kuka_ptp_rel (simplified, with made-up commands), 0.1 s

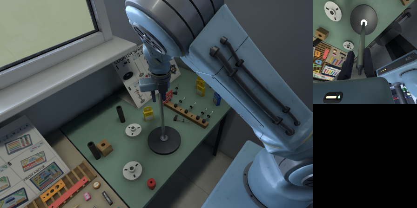R joints -41 40 -60 119 32 58 157, 491 -13 280, 0 0 -100, -63 -78 0, 26. Torso joints 574. Base. Camera 126 354 738, 54 -49 -69, -73 -68 -8

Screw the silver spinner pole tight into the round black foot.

PTP_REL {A1 -0.02, A2 -0.06, A3 0.19, A4 -0.09, A5 -0.50, A6 -0.25, A7 -0.78}
